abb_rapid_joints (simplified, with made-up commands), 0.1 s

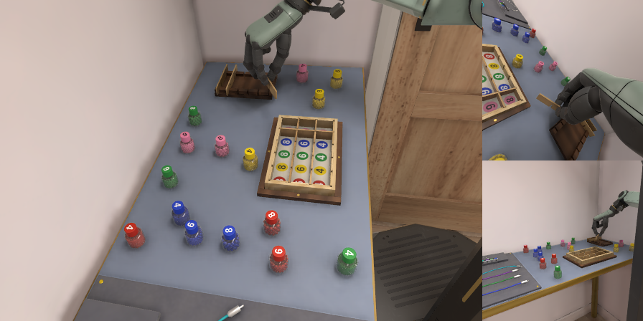R joints -38 7 89 36 -74 -62, 388 407 95, 0 9 -100, -11 99 9, 0, tips 20 47 148, 30 64 150, 8 64 149, -13 51 68. Torso joints 758. Base. Camera -350 592 574, 70 -9 -71, -21 -97 -8
MoveAbsJ [-38.1,7.3,89.1,35.9,-73.8,-61.5], v10, fine, tool0;
g_MoveTo 0.0;
Set_thumb [19.5,47.1,148.0];
Set_index [30.2,64.2,150.0];
Set_middle [7.7,64.2,149.2];
Set_ring [-13.5,50.6,67.6];
Set_torso [757.8];
Set_base [0.0,0.0,0.0];

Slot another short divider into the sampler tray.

MoveAbsJ [-38.9,7.6,88.6,39.4,-81.5,-71.0], v200, fine, tool0;
g_MoveTo 0.3;
Set_thumb [21.7,63.9,141.8];
Set_index [28.6,56.1,146.8];
Set_middle [6.9,56.7,145.8];
Set_ring [-13.5,50.7,67.4];
Set_base [0.1,0.0,0.0];
